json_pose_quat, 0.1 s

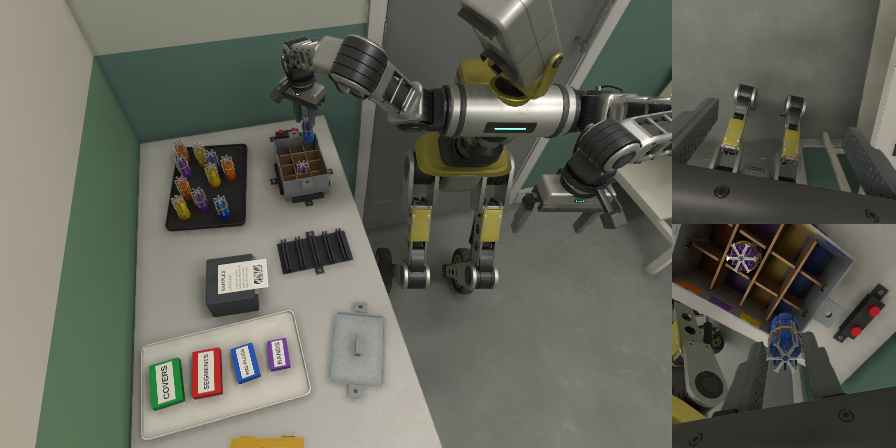R -44 -491 170, -3 3 -100, -52 -86 -1, 31. L 403 -7 300, 0 0 -100, 0 -100 0, 110. Base. Camera 852 -421 934, -58 1 -81, 0 100 1
{"right": {"position": [-0.044, -0.491, 0.170], "rotation": [0.010, -0.963, 0.268, 0.020], "gripper": 0.031}, "left": {"position": [0.403, -0.007, 0.300], "rotation": [0.000, 1.000, 0.000, 0.000], "gripper": 0.110}, "base": [0.000, 0.000, 0.000]}

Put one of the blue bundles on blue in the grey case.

{"right": {"position": [-0.046, -0.488, 0.169], "rotation": [0.011, -0.963, 0.268, 0.023], "gripper": 0.027}}
